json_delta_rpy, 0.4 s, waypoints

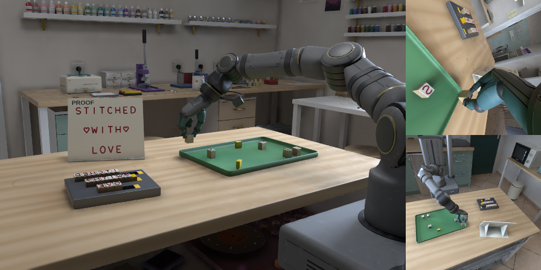R 644 82 62, 31 -4 -95, 10 100 -1, 7, tips 12 24 104, 13 52 105, 5 36 60. Base. Camera -278 638 307, 82 -53 -22, -54 -84 1

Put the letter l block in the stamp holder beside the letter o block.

{"arm": {"position": {"x": -37.3, "y": 69.2, "z": 21.7}, "rotation": {"roll": 0.0, "pitch": 0.1, "yaw": -20.1}, "grip": 0.00, "thumb": {"thumb_x": 1.0, "thumb_y": 12.8, "thumb_z": -3.5}, "index": {"index_x": 1.7, "index_y": -11.7, "index_z": -3.9}, "middle": {"middle_x": 0.0, "middle_y": 0.1, "middle_z": -3.6}}, "base": {"forward": 0.0, "left": 0.2, "turn_left": 0.0}}
